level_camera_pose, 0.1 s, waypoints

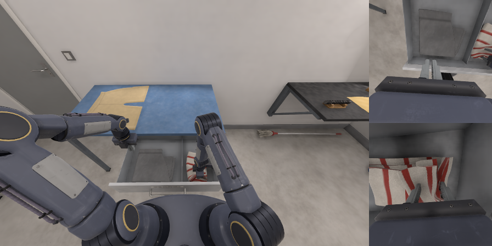R 100 916 319, 0 100 1, 1 1 -100, 50. L -301 625 356, 0 100 0, 100 0 1, 6. Base. Camera 961, 0 75 66, 100 0 0
R525729330500600501501501400050 L425656339500600500600500501006 B500500500

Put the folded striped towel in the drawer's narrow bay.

R525727330 L425656339500600500600500501008 B499500500
